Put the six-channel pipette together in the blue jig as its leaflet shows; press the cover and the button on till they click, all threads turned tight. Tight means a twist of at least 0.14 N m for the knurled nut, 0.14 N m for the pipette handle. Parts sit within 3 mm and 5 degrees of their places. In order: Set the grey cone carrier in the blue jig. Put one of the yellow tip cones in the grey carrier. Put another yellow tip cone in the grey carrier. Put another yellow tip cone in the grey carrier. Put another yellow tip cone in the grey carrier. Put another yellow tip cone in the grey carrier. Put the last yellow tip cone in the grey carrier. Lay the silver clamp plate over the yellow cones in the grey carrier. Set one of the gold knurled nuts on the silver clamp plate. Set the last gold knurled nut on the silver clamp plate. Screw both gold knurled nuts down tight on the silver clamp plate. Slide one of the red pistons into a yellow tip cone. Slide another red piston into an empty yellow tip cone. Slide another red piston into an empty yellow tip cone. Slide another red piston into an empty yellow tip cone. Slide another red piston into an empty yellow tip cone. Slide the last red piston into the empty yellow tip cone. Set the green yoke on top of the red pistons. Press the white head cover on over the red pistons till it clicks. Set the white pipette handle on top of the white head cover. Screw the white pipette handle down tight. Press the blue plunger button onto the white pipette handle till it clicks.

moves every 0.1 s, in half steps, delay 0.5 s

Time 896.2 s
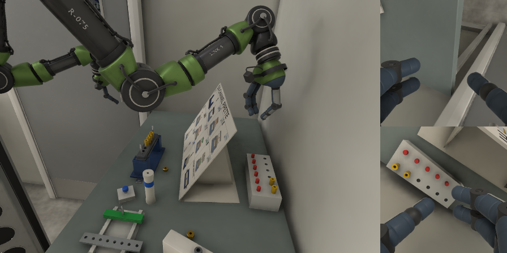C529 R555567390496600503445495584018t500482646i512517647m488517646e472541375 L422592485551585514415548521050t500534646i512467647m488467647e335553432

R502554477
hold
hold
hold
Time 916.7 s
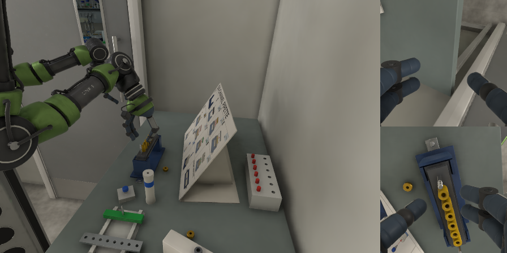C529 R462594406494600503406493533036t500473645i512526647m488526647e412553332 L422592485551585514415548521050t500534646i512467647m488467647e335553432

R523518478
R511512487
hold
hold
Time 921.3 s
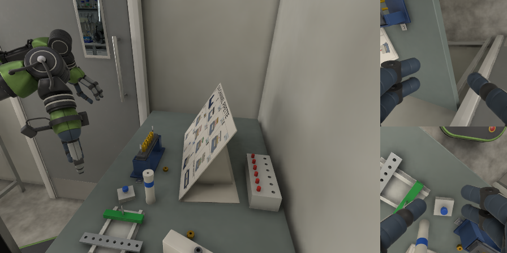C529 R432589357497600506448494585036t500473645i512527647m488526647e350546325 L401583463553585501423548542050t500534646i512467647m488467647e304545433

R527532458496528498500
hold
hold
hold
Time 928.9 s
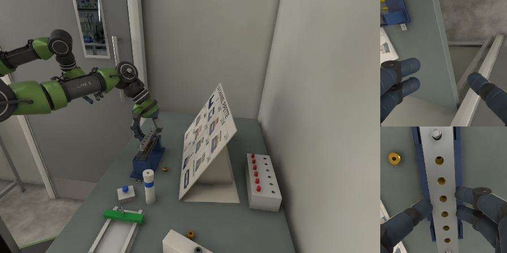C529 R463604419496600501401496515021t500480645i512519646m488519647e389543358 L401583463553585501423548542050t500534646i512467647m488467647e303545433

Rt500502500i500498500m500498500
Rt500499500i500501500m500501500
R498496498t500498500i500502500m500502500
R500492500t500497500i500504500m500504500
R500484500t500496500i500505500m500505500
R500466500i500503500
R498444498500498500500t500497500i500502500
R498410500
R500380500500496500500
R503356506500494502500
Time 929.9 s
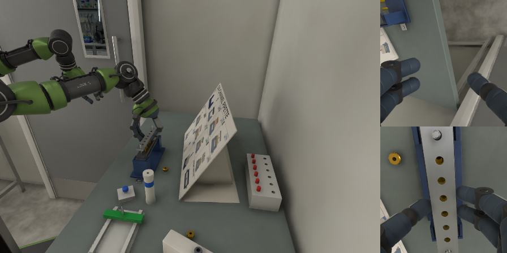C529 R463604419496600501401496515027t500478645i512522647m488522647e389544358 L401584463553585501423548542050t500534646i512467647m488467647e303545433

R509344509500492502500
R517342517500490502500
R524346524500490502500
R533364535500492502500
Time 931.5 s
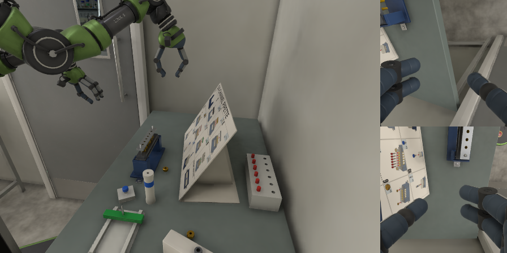C529 R487549443494600500400494501034t500474646i512525647m488525647e414523383 L401584463553585501423548542050t500534646i512467647m488467647e303545433

R445500387500492500500
R445504391500492502500
R452514404500492502500
R460538419500492502500
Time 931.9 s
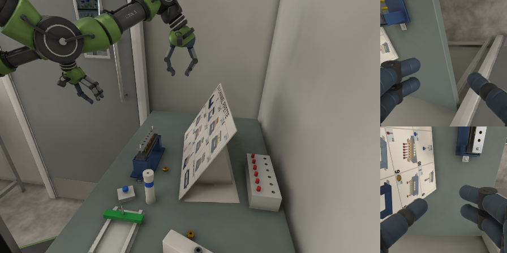C529 R493549444494600500400494498034t500474646i512525647m488525647e419516386 L401584463553585501423548542050t500534646i512467647m488467647e303545433

R468568429498492502500
R477604438498492502500
R484630445500490502500
R492646453500490500500
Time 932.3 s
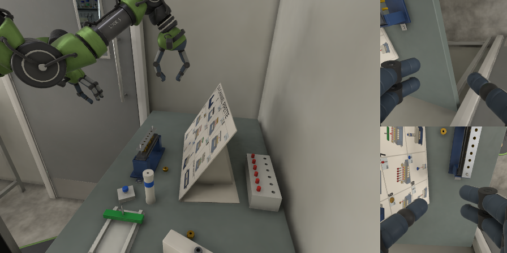C529 R485549427494600500400494493034t500474646i512525647m488525647e412528375 L401583463553585501423548542050t500534646i512467647m488467647e303545433

R495654461500490500500
R500658470500492500500
R502658474500492500500
R506656480500492500500
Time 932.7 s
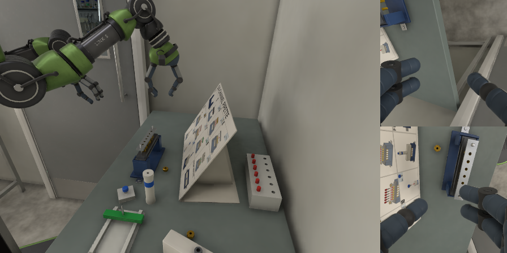C529 R480561415493600499401493489034t500474646i512525647m488525647e404536366 L401583463553585501423548542050t500534646i512467647m488467647e303545433

R505646484500492500500
R507622489
R505592490
R502554494502498498500
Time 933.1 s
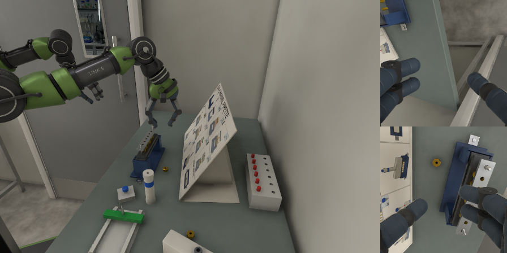C529 R480587409492600499402492483034t500474646i512525647m488525647e397541358 L401583463553585501423548542050t500534646i512467647m488467647e303545433

hold
hold
hold
R498500500
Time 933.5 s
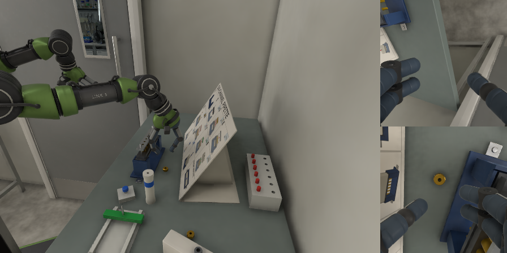C529 R481610407492600498403491479034t500474646i512525647m488525647e397542356 L401583463553585501423548542050t500534646i512467647m488467647e303545433

hold
hold
R500514500t500503499i500498499m500497499
R500530500t500512496i500491497m500491497
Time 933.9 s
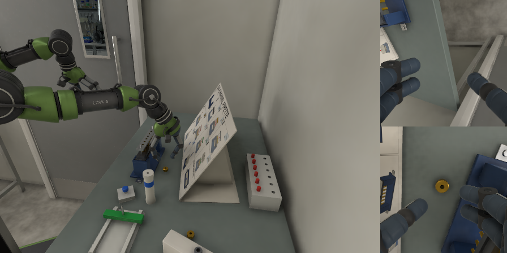C529 R481615406492600499403492479034t500474646i512525647m488525647e398542356 L401583463553585501423548542050t500534646i512467647m488467647e303545433

R500552498498500500500t500503499i500497499m500497499
R498562498t500511497i500491498m500491498
R498560500t500497502i500501501m500501501
R498548500t500504500i500497500m500497500
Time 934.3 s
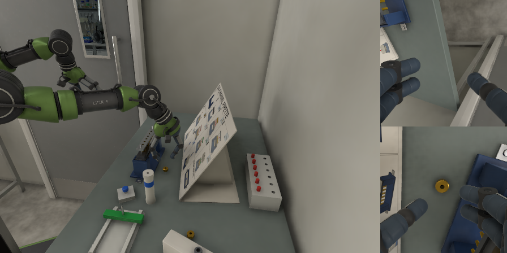C529 R481616406492600499403492479034t500474646i512525647m488525647e398542356 L401583463553585501423548542050t500534646i512467647m488467647e303545433

R498530500t500494503i500504502m500503502
Rt500496501
Ri500503501m500503501
hold
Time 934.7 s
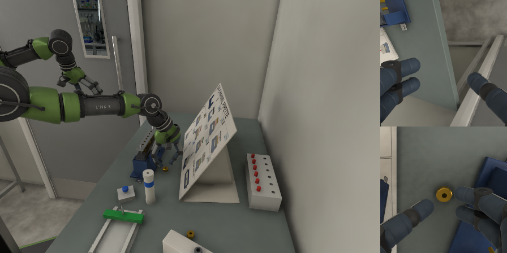C529 R481624406492600498403492479018t500483643i512518645m488518645e400541358 L401583463553585501423548542050t500534646i512467647m488467647e303545433

R498500498t500498501
Rt500498501
hold
Rt500502501i500496500m500496500
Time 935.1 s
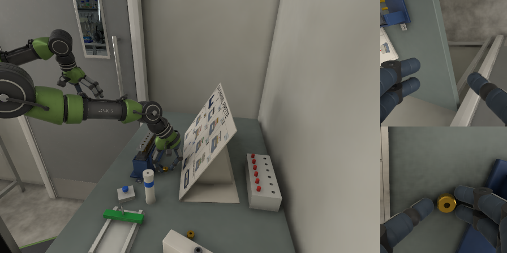C529 R482629407492600498403492479023t500480645i512520647m488520647e402539359 L401583463553585501423548542050t500534646i512467647m488467647e303545433

R498502498t500504500i500495500m500495500
Rt500504500i500495500m500495500
Rt500505500i500495500m500495500
R496502496t500505500i500495500m500495500
Rt500505500i500495500m500495500
Rt500501500i500495500m500494500
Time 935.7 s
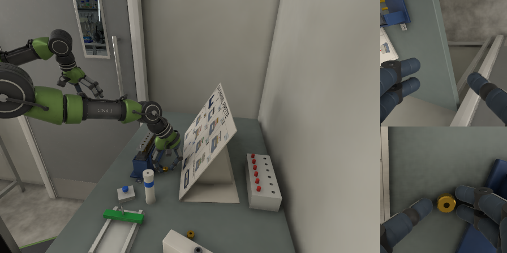C529 R482629407493600498403492479023t500480646i512520647m488520647e402539359 L401583463553585501423548542050t500534646i512467647m488467647e303545433

Rt500503499i500498499m500498499
Rt500506498i500496498m500496498
Rm500497498
Rt500507497i500495498m500496498
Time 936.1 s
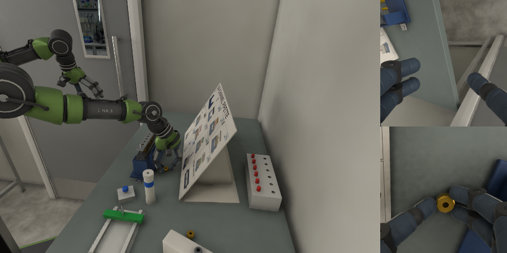C529 R482629407493600498403493479013t500484646i512514647m488514647e402539359 L401583463553585501423548542050t500534646i512467647m488467647e303545433

R498492500t500506498
R500476502500498500500
R509456517
R523438536500494500500
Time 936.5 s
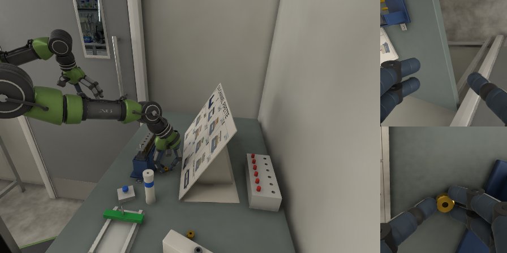C529 R482629406493600498403493479011t500485646i512513647m488513647e402539359 L401583463553585501423548542050t500534646i512467647m488467647e303545433

R541428564500492500500
R557424587500490500500
R558426597500488500500
R550428598500488500500
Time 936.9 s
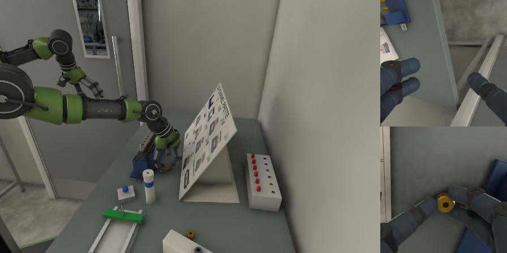C529 R482627407493600498403492478011t500485645i512513647m488513646e401540359 L401583463553585501423548542050t500534646i512467647m488467647e303545433

R525432586500488500500
R500434570500490498500
R468436554500490498500
R441436537500490498500
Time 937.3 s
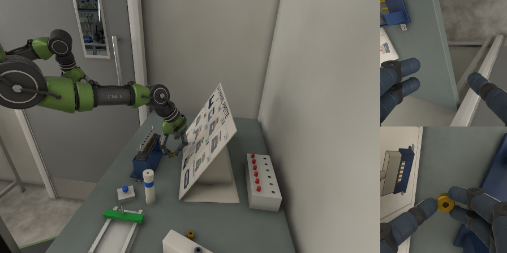C529 R489616417493600497404492474011t500485645i512513647m488513646e407536364 L401583463553585501423548542050t500534646i512467647m488467647e303545433

R412438525500490500500
R391440513500488500500
R387452507500490500500
R397468504500492500500
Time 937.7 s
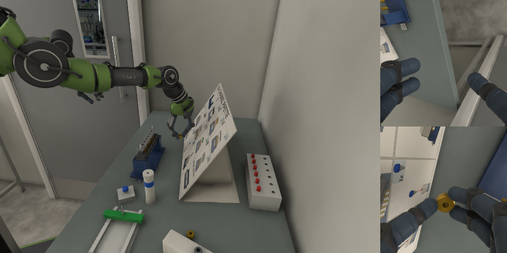C529 R493605431493600497406492468011t500485645i512513647m488513646e415527374 L401584463553585501423548542050t500534646i512467647m488467647e303545433

R424490502500494500500
R452510500
R476520500
R490516499
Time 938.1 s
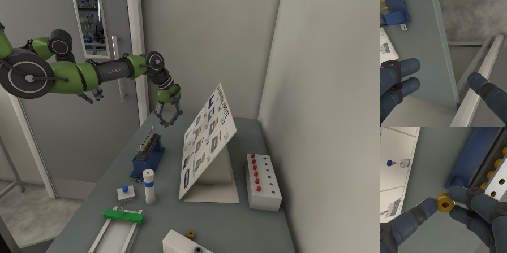C529 R479595436494600496408493462011t500485645i512513647m488513646e406533372 L401583463553585501423548542050t500534646i512467647m488467647e303545433

R496508498500500502500
hold
hold
hold
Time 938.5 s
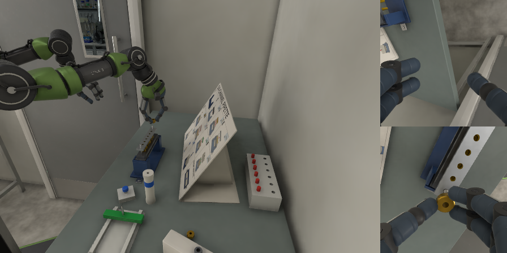C529 R467594436495600496409494459011t500485645i512513647m488513646e396539367 L401583463553585501423548542050t500534646i512467647m488467647e303545433

hold
hold
R498498498
hold
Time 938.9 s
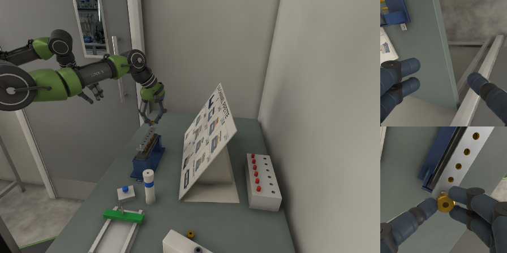C529 R466595436494600496409493459011t500485645i512513647m488513646e396539367 L401584463553585501423548542050t500534646i512467647m488467647e303545433

hold
R498500500496500498500
R498504500494500496500
R498508502
R498514500
R498518498
R498520498
R498516498
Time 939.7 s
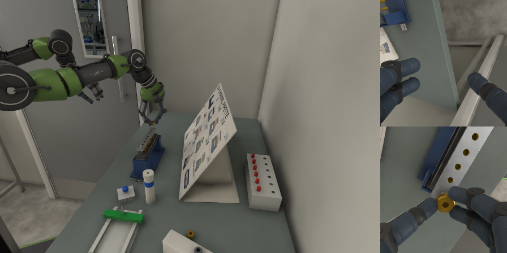C529 R466595436494600495409493459011t500485645i512513647m488513646e396539367 L401583463553585501423548542050t500534646i512467647m488467647e303545433

hold
hold
Rm500497499
Rt500504499i500496499m500498500
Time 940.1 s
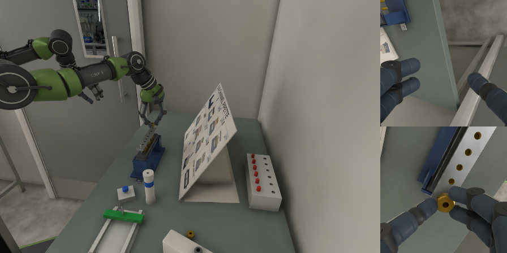C529 R466598437496600493409493459011t500485645i512513647m488513646e396539368 L401584463553585501423548542050t500534646i512467647m488467647e303545433

hold
R500498498500506500500
R500498498500518500500
R502498496500538500500
R502498496500562500500
R502498496500588500500
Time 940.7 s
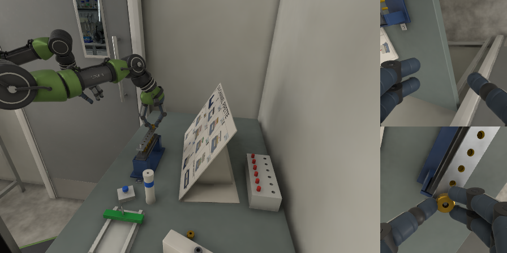C529 R466600437496600493409494459011t500485645i512513647m488513647e396539368 L401583463553585501423548542050t500534646i512467647m488467647e303545433

R500498494500612500500
R500500494502628502500
R499500492504636502500t500505498m500496498
R499498492506638502500
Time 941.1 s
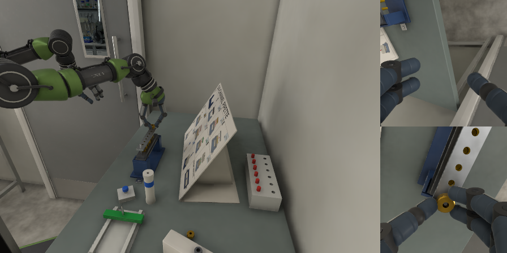C529 R466600437495600494405493471011t500485646i512513647m488514647e396538369 L401583463553585501423548542050t500534646i512467647m488467647e303545433

R497498492506638500500
R497498494506638498500i500496498m500496499
R495498494504638498500i500495498
R496498496502626498500
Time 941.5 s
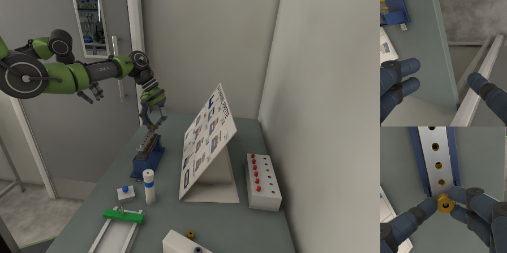C529 R467600436491600499406492532011t500485646i512513647m488514647e399535374 L401584463553585501423548542050t500534646i512467647m488467647e303545433

R496500498500606500500
R498498498500576500500m500495498
Rt500504499i500496499m500496499
R498498498500518500500
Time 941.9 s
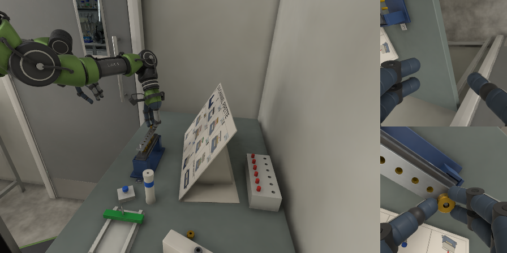C529 R466600436495599510456489589011t500486645i512513647m488514647e405529380 L401584463553585501423548542050t500534646i512467647m488467647e303545433

hold
hold
hold
R500500498t500503499i500497499m500497499
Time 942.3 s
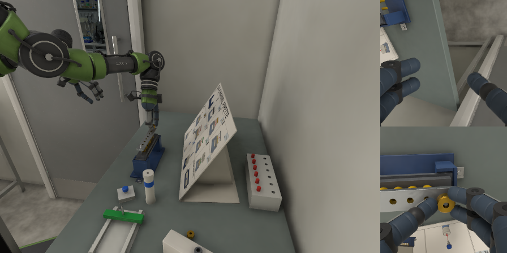C529 R466600435501599511512489599011t500486645i512513647m488514647e410525383 L401583463553585501423548542050t500534646i512467647m488467647e303545433

R500502498502500500500t500501500i500499500m500499500
R500500498t500499500i500501500m500501500
R498498498t500498500i500502500m500502500
R498492498t500497500i500504500m500504500
R498488498502500500500t500496500i500505500m500505500
R498486498512500499500t500494500i500507500m500506500
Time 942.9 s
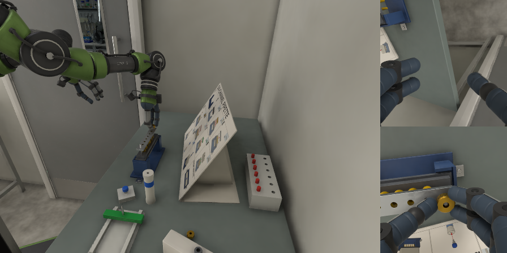C529 R466600435502599511516489598011t500485645i512513647m488514647e411524384 L401583463553585501423548542050t500534646i512467647m488467647e303545433

R498486496522500500500t500496500i500505500
R498488494532500501500i500502500
R499488492536500501500
R499490492536500501500
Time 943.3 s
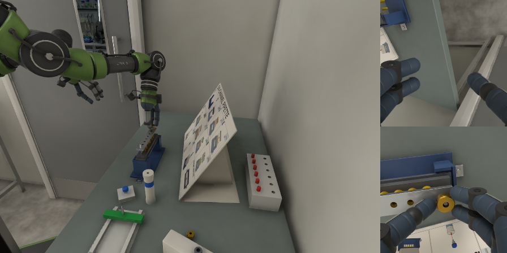C529 R466599436502599512516488598016t500483646i512516647m488516647e411524383 L401584463553585501423548542050t500534646i512467647m488467647e303545433

R501488490534500499500
R506484478524494500500
R516480457512488499500
R528480426500476496500
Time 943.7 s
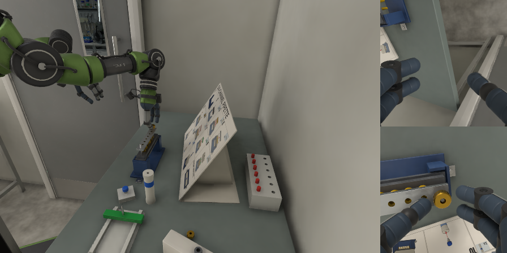C529 R466597436502597524516476596026t500478646i512521647m488521647e408529379 L401584463553585501423548542050t500534646i512467647m488467647e303545433

R540484397495464494500
R550488374491454491500
R555494362489446489500
R556496356489438489500
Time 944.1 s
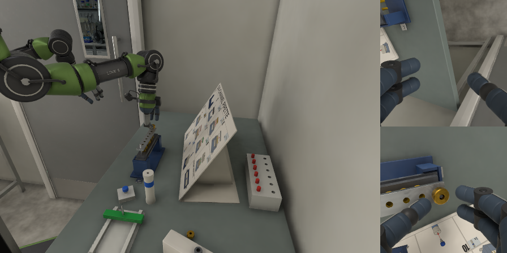C529 R467595434501591540515460590026t500478646i512521647m488521647e405535370 L401583463553585501423548542050t500534646i512467647m488467647e303545433

R556500354487434487500
R556498354487430487500
R556498356485428487500
R556500358485428487500
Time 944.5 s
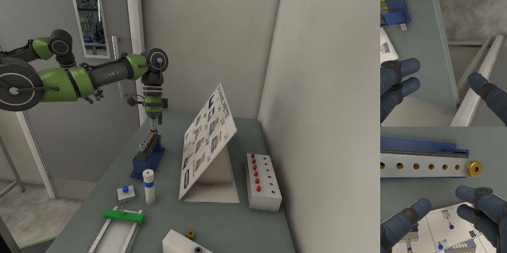C529 R473593417496592538495462592026t500478646i512521647m488521647e404537363 L401584463553585501423548542050t500534646i512467647m488467647e303545433

R556504360485428487500
R553518362485430485500
R551532366485432485500
R549552370487434487500
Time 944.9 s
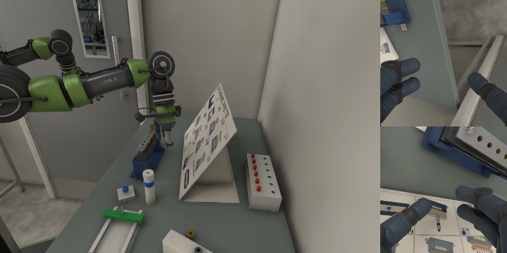C529 R483593393490595529459469586026t500478646i512521647m488521647e404540355 L401583463553585501423548542050t500534646i512467647m488467647e303545433

R546568375487436487500
R543580385489442489500
R539584397489450489500
R531576416493462491500
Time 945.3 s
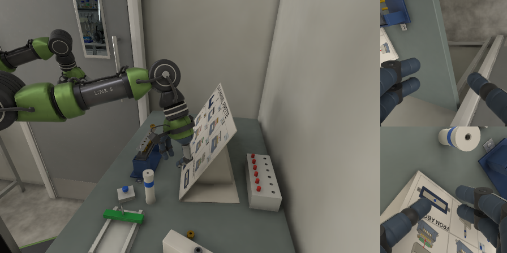C529 R492594370487598517426479564026t500478646i512521647m488521647e404541348 L401583463553585501423548542050t500534646i512467647m488467647e303545433

R523560438495474494500
R513536465498484496500
hold
R498504496500498498500
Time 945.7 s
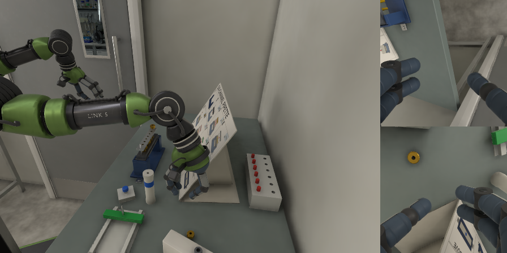C529 R500605349489599506407488535026t500478646i512521647m488521647e404541342 L401583463553585501423548542050t500534646i512467647m488467647e303545433

hold
hold
hold
hold
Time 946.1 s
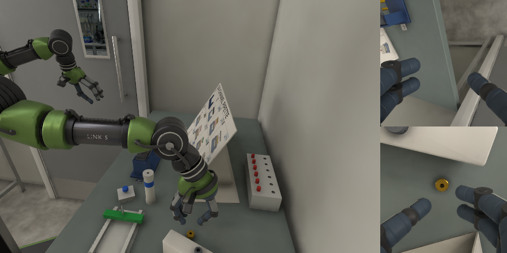C529 R505615339492600502402492520026t500478646i512521647m488521647e407540339 L401583463553585501423548542050t500534646i512467647m488467647e303545433

hold
R498498504
hold
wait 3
R496514500
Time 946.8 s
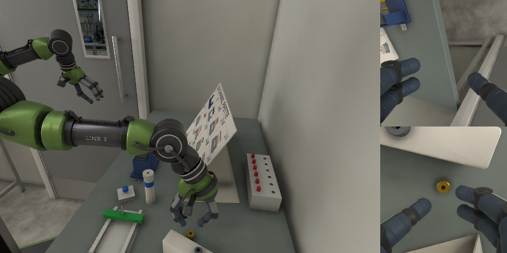C529 R505615339493600502402492520026t500478646i512521647m488521647e407540338 L401583463553585501423548542050t500534646i512467647m488467647e303545433

R496532500
R496552500
R498562500
R498560500
R498550500
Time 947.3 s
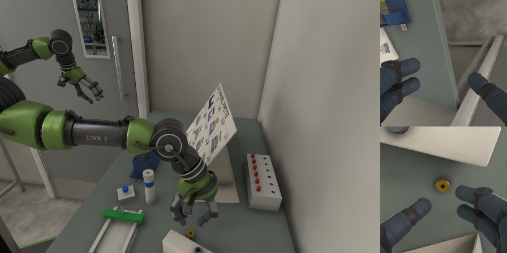C529 R505615339493600502402492520026t500478646i512521647m488521647e407540339 L401583463553585501423548542050t500534646i512467647m488467647e303545433

R498530500
R498512500
hold
Rm500500499
